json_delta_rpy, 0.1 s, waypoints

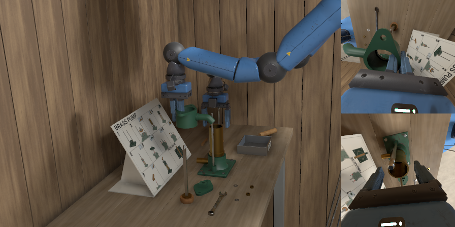R 593 -9 975, 0 0 -100, -100 0 0, 82. L 652 255 1076, 0 0 -100, 100 0 0, 11. Base. Camera 126 1576 1497, 37 -89 -27, -93 -37 -6

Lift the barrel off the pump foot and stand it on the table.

{"right": {"position": {"x": 0.1, "y": 0.8, "z": -11.3}, "rotation": {"roll": 0.1, "pitch": -0.2, "yaw": -0.1}}, "left": {"position": {"x": -0.3, "y": -0.1, "z": 3.5}, "rotation": {"roll": 0.0, "pitch": 0.6, "yaw": 0.0}, "grip": 0.00}, "base": {"forward": 0.2, "left": 0.4, "turn_left": 0.0}}
